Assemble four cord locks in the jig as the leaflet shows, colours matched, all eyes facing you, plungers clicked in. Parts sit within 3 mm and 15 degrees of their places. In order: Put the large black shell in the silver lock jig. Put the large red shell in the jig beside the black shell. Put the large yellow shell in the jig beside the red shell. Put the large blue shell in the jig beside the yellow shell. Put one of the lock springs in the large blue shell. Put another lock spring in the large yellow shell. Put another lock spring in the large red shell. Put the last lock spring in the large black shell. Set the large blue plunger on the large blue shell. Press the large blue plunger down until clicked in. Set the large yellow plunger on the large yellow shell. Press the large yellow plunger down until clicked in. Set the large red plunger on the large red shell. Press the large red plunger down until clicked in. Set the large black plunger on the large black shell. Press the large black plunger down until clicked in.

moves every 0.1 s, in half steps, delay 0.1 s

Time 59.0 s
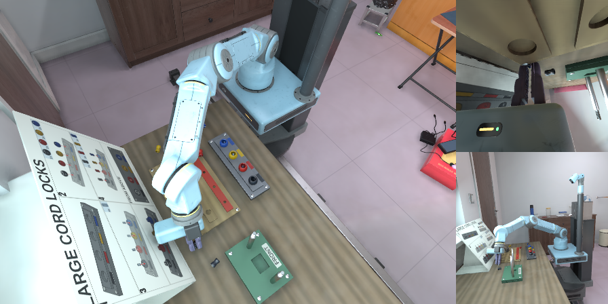C557 R487671287516588454594501534005e494621391

R500498500
R501486503
R502474505
R508466514500494500500
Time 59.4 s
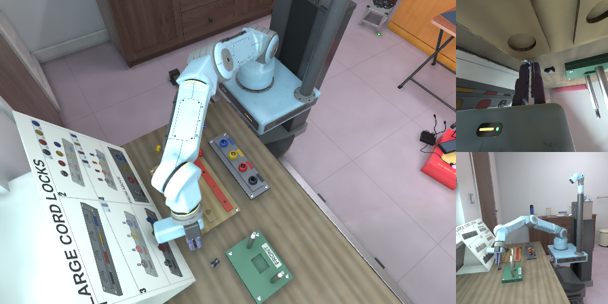C557 R487669287516588454594501534005e494620391

R514466526500486500500
R523466549500476500500
R531470567500468500500
R536474577500462500500
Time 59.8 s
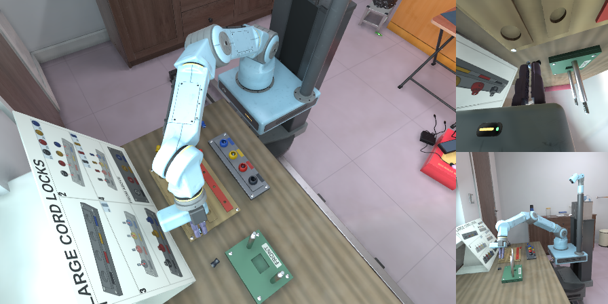C557 R491662295522588457589501546005e493613397

R539480585500458500500
R542484588500456500500
R542488590502456501500
R543492592502456501500
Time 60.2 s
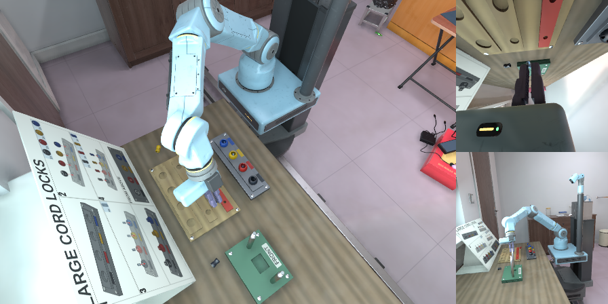C557 R499658310532588464574501568005e488601410

R541496592501456498500e476474555
R541500592501454498500e475480551
R539502591501454498500e481480546
R541504592500456500500e486480544
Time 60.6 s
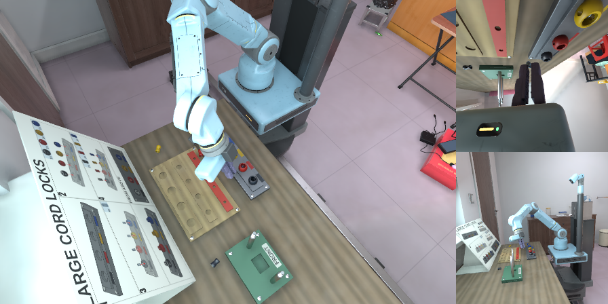C557 R508657330542588476548501588005e484594422

R539510591502458501500e486484539
R538516588502458501500e487488536
R536518583501458498500e489490530
R532524571501464498500e490496522
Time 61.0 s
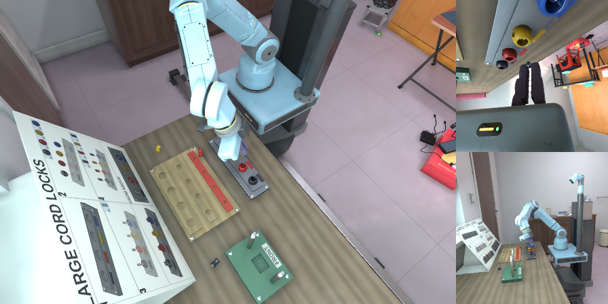C557 R519659351547588492514501599005e481590431

R523528555501474498500
R515530535501482498500
R508526520500490500500
R504516508
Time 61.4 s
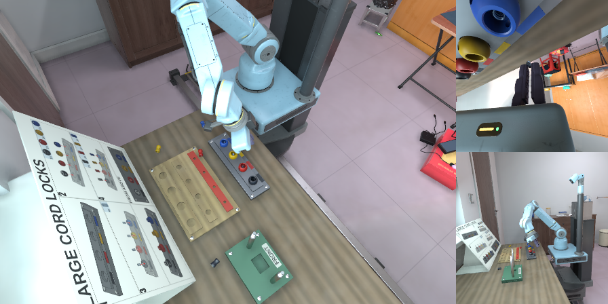C557 R524665361548587501497501600005e479590435

hold
hold
hold
R500510500
R500518500500498500500
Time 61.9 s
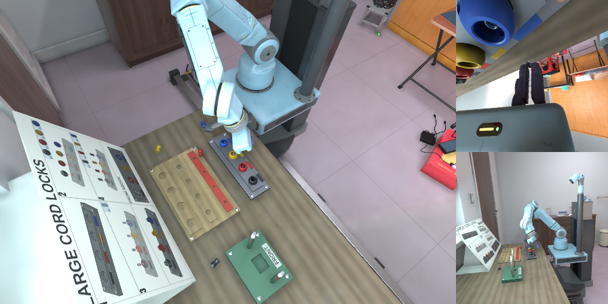C557 R524666362548588501496501600005e479590434

R500520500
R500516500
R500510500
R500504500500500500507
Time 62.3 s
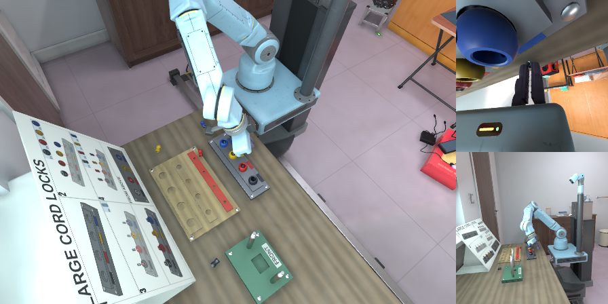C557 R524670362548588501495501600005e478592433

hold
hold
hold
hold
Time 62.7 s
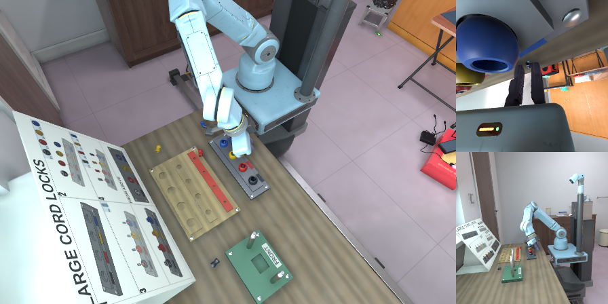C557 R524671362548588501495501600013e477592433

R499498502
R499496504
R501488504
R499480502501500503500
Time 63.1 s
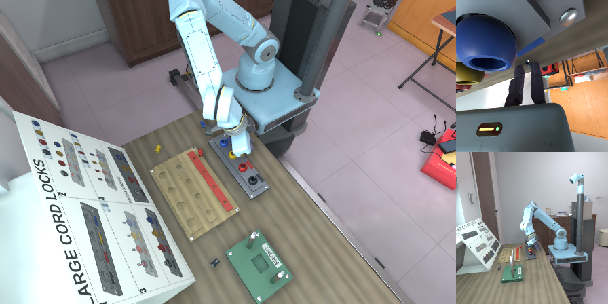C557 R524670362548588501495501600013e477592433

R492474499500500511500
R486476497499500521500
R482478498498502529500
R477480498497500533500
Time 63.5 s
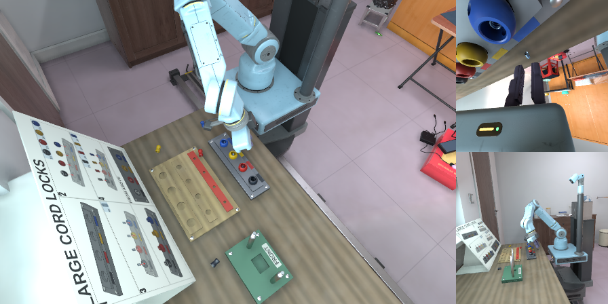C557 R522665362541591501495501600013e482587435

R481486499496500528500
R490496498497500520500
R494500500
R498500499
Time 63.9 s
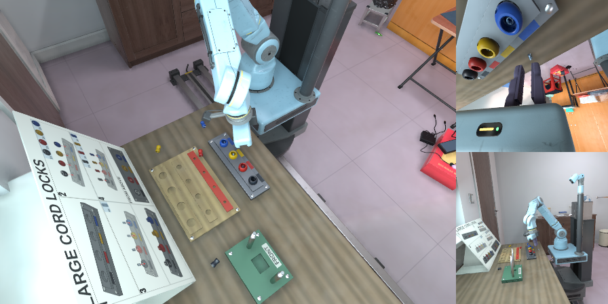C557 R519662362524597500495502600013e492581436

hold
hold
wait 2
R502500501502500501500
R502502501
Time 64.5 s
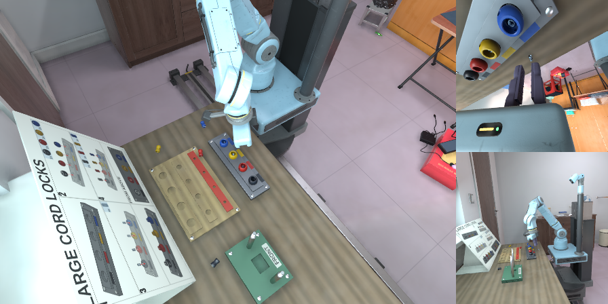C557 R518662362521598500495502600013e492580436

hold
hold
hold
R503516499
R506530500497500501500
